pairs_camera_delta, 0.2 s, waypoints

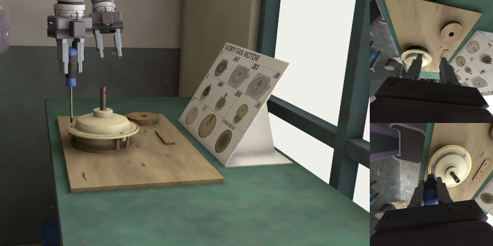R -278 -135 1189, -5 96 28, 76 -14 64, 27. L -220 -202 1442, 15 98 -14, 96 -11 27, 42. Base. Camera 1238, 6 -96 -27

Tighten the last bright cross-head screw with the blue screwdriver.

R: position x=+1 y=-1 z=+1 rotation rx=+1.5 ry=-26.5 rz=-7.4 grip=-27 | L: position x=+0 y=+0 z=+0
